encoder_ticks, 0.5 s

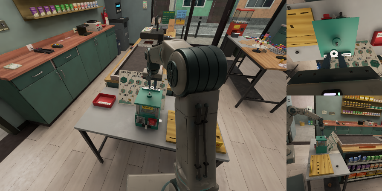R joints -13 20 -4 92 -3 58 24, 597 75 291, 17 -4 -98, 24 97 0, 23. Torso joints 518. Base. Head -1 41. Camera 7 148 734, 75 -2 -66, -3 -100 0
1901,2281,1999,3093,2014,2713,2326,23,518,0,0,2048,2032,2520

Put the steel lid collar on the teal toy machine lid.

1883,2274,2002,3126,2009,2690,2351,0,518,0,0,2048,2030,2520
